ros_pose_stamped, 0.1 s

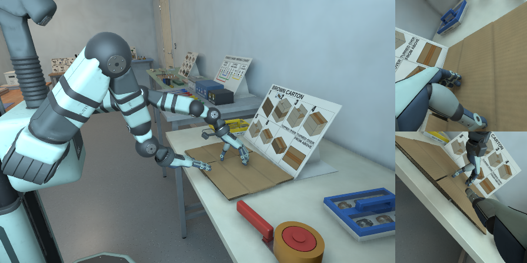R 450 -117 826, 12 7 -99, 99 6 13, 23, tips 46 88 62, 23 118 85, 4 129 86, -15 122 82. L 673 -46 806, -2 -1 -100, -73 68 1, 80, tips 15 8 103, 18 -89 104, 7 -78 106, -11 -90 102. Base. Camera 278 -794 1282, 29 88 -38, 94 -33 -5
right_pose: {position: {x: 0.4502, y: -0.1167, z: 0.8260}, orientation: {x: 0.683, y: 0.727, z: 0.069, w: 0.021}}
right_gripper: {position: 0.0232}
right_thumb: {thumb_x: 0.0465, thumb_y: 0.0875, thumb_z: 0.0624}
right_index: {index_x: 0.0225, index_y: 0.1179, index_z: 0.0848}
right_middle: {middle_x: 0.0036, middle_y: 0.1288, middle_z: 0.0858}
right_ring: {ring_x: -0.0149, ring_y: 0.1218, ring_z: 0.0821}
left_pose: {position: {x: 0.6734, y: -0.0457, z: 0.8065}, orientation: {x: 0.399, y: -0.917, z: 0.002, w: 0.013}}
left_gripper: {position: 0.0795}
left_thumb: {thumb_x: 0.0150, thumb_y: 0.0084, thumb_z: 0.1030}
left_index: {index_x: 0.0179, index_y: -0.0890, index_z: 0.1043}
left_middle: {middle_x: 0.0070, middle_y: -0.0784, middle_z: 0.1059}
left_ring: {ring_x: -0.0106, ring_y: -0.0900, ring_z: 0.1021}
base: {forward: 0.0000, left: 0.0000, turn_left: 0.000}

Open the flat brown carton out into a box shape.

right_pose: {position: {x: 0.4367, y: -0.0951, z: 0.8035}, orientation: {x: 0.685, y: 0.729, z: 0.008, w: 0.007}}
right_gripper: {position: 0.0238}
right_thumb: {thumb_x: 0.0463, thumb_y: 0.0876, thumb_z: 0.0624}
right_index: {index_x: 0.0228, index_y: 0.1200, index_z: 0.0817}
right_middle: {middle_x: 0.0037, middle_y: 0.1290, middle_z: 0.0856}
right_ring: {ring_x: -0.0153, ring_y: 0.1212, ring_z: 0.0816}
left_pose: {position: {x: 0.6748, y: -0.0425, z: 0.7920}, orientation: {x: 0.411, y: -0.912, z: -0.012, w: 0.017}}
left_gripper: {position: 0.0802}
left_thumb: {thumb_x: 0.0131, thumb_y: 0.0099, thumb_z: 0.1033}
left_index: {index_x: 0.0177, index_y: -0.0890, index_z: 0.1043}
left_middle: {middle_x: 0.0040, middle_y: -0.0794, middle_z: 0.1069}
left_ring: {ring_x: -0.0105, ring_y: -0.0901, ring_z: 0.1021}
base: {forward: 0.0001, left: 0.0001, turn_left: 0.000}
